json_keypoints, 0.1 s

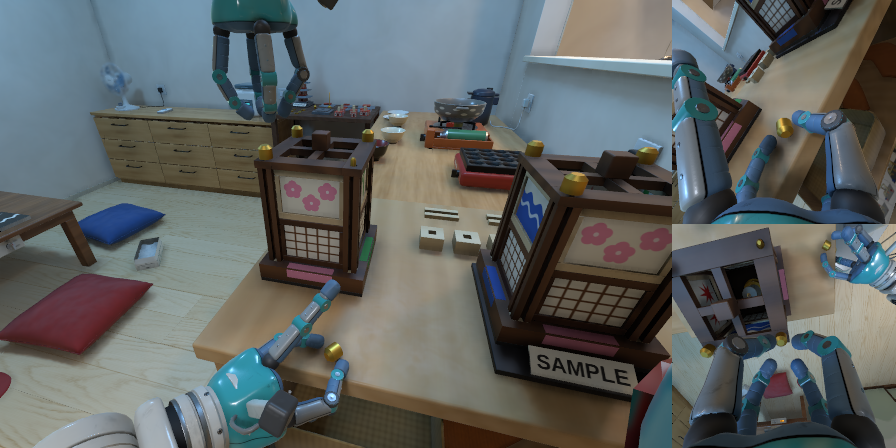R 482 -240 255, 0 0 -100, 34 94 0, 27, tips 0 -20 123, 20 0 124, 0 20 123, -20 0 123. L 320 -196 12, 0 -98 -21, -100 0 0, 28, tips 0 21 123, 95 0 110, 0 -21 123, -92 0 112. Base. Head -41 30. Camera 145 -59 313, 66 -57 -50, -65 -76 0
{"right": {"points": [482.3, -240.2, 374.7, 474.1, -262.2, 254.8, 490.1, -218.5, 254.7], "thumb": [0.0, -20.1, 123.3], "index": [19.9, 0.0, 123.6], "middle": [0.0, 19.9, 123.1], "ring": [-20.1, 0.0, 123.4]}, "left": {"points": [319.8, -78.7, 36.8, 296.2, -196.2, 12.2, 344.0, -196.1, 12.0], "thumb": [0.0, 20.5, 122.8], "index": [95.1, 0.0, 109.6], "middle": [0.0, -20.7, 123.0], "ring": [-92.0, 0.0, 112.3]}, "base": [0.0, 0.0, 0.000], "head": [-0.711, 0.522]}

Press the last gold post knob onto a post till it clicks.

{"right": {"points": [482.3, -240.1, 374.6, 474.1, -262.1, 254.6, 490.1, -218.4, 254.6], "thumb": [0.0, -19.5, 123.3], "index": [19.2, 0.0, 123.4], "middle": [0.0, 19.8, 123.2], "ring": [-19.6, 0.0, 122.8]}, "left": {"points": [320.1, -83.5, 36.1, 296.8, -201.0, 11.3, 344.3, -200.8, 11.1], "index": [97.1, 0.0, 107.6], "middle": [0.0, -20.8, 123.0], "ring": [-95.4, 0.0, 108.9]}}
